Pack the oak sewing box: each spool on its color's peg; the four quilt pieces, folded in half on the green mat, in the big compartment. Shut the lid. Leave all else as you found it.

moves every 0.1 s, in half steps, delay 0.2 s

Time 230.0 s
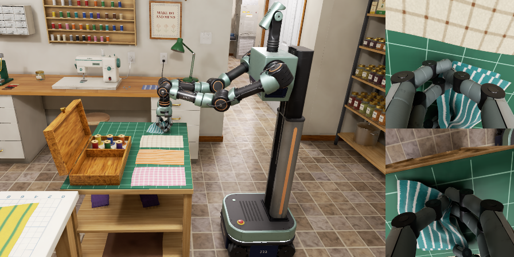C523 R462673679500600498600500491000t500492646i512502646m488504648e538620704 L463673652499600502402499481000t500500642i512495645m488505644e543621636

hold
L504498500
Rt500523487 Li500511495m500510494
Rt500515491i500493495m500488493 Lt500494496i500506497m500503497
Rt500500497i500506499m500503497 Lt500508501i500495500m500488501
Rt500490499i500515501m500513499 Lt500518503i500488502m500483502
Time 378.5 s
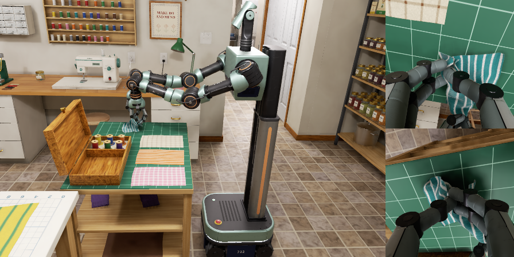C523 R415661677492599486599507492000t500501643i512507645m488513645e496613707 L428662652505599514402507483000t500500644i512488645m488492647e503618633

R518506503500500494500 L526522501506500496500
R518506501500500494500 L526520501506500494500
R518506501500500494500 L526518501506500494500
R516506501500500494500 L526520501506498496500
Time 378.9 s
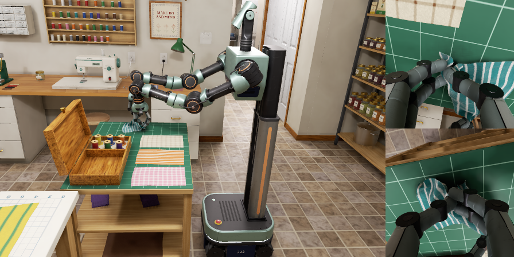C523 R418663677496599486600503492000t500501643i512507645m488513645e497615707 L433667653508598518402511484000t500500644i512488645m488492647e506624632

R514504501500500496500 L522516501504498496500
R512502501500500496500 L516510501502500496500
L510504501
L506502500
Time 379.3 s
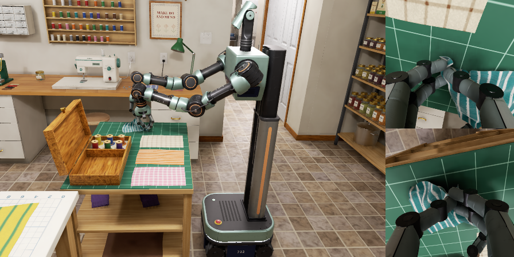C523 R421665677500599486600499492000t500501643i512507645m488513645e498616707 L438671653511597522403515483000t500500644i512488645m488492647e510628632

hold
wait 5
L502498502
hold
L502496500
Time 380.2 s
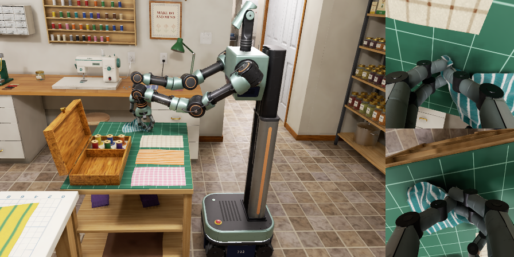C523 R421665677501599486600498492000t500501643i512507645m488513645e498616707 L438671653512597522403515484000t500500644i512488645m488492647e510629632

hold
Li500504499
Lt500499498i500500499m500504497
Lt500514501i500493501m500492499
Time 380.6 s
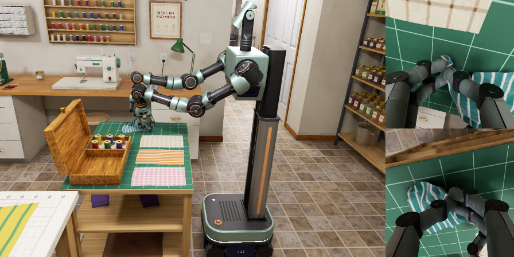C523 R421665677501599486600498492000t500501643i512507645m488513645e498616707 L438671653512597522403515484000t500500644i512488645m488492647e510629632

Lt500523502i500487502m500484500
Lt500525502m500483500
Lt500515501i500492501m500489501
Lt500506500
hold
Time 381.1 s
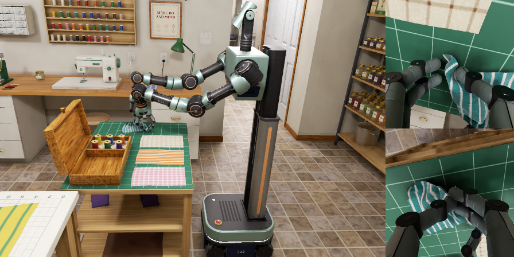C523 R421665677501599486600498492000t500501643i512507645m488513645e498616707 L438671653512597522403515484024t500520645i512479646m488479646e510629632

hold
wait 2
L504496500502500500500
L506494500
L508490498
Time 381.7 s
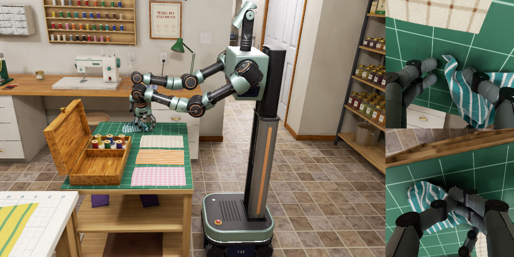C523 R421665677501599486600498492000t500501643i512507645m488513645e498616707 L438671653512597522403515484034t500526645i512475646m488475647e510629632

L510486499502500500500
L508480500
L504478498
L498476498500500502500
